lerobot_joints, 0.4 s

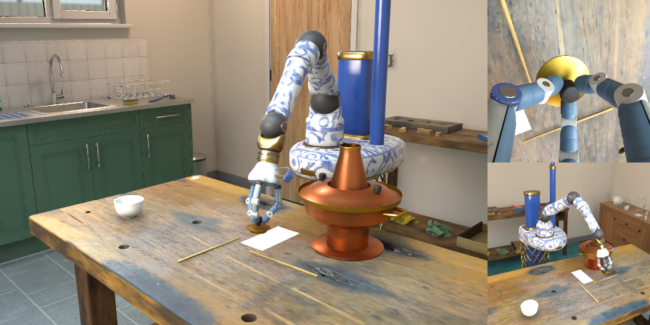R joints -23 49 -10 87 15 23 48, 660 168 893, 37 8 -93, 70 -68 22, 15, tips 0 -15 146, 13 8 145, -14 8 146. Torso joints 578. Base. Camera 1640 963 1363, -73 -63 -24, -65 76 -2
{"j1.pos": -23.1, "j2.pos": 49.1, "j3.pos": -10.2, "j4.pos": 87.3, "j5.pos": 14.7, "j6.pos": 22.6, "j7.pos": 47.6, "grip.pos": 11, "thumb_x.pos": 0.0, "thumb_y.pos": -15.1, "thumb_z.pos": 146.2, "index_x.pos": 13.2, "index_y.pos": 7.7, "index_z.pos": 145.5, "middle_x.pos": -14.3, "middle_y.pos": 8.3, "middle_z.pos": 146.4, "t1.pos": 578.0, "forward.pos": 0.0, "left.pos": 0.0, "turn_left.pos": 0.0}

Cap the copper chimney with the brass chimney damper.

{"j1.pos": -28.2, "j2.pos": 35.5, "j3.pos": -11.8, "j4.pos": 94.4, "j5.pos": 11.4, "j6.pos": 30.4, "j7.pos": 47.5, "grip.pos": 0, "thumb_x.pos": 0.0, "thumb_y.pos": -1.8, "thumb_z.pos": 139.2, "index_x.pos": -3.0, "index_y.pos": -1.3, "index_z.pos": 136.1, "middle_x.pos": 3.3, "middle_y.pos": -2.0, "middle_z.pos": 136.1, "t1.pos": 578.0, "forward.pos": 0.0, "left.pos": 0.2, "turn_left.pos": 0.0}
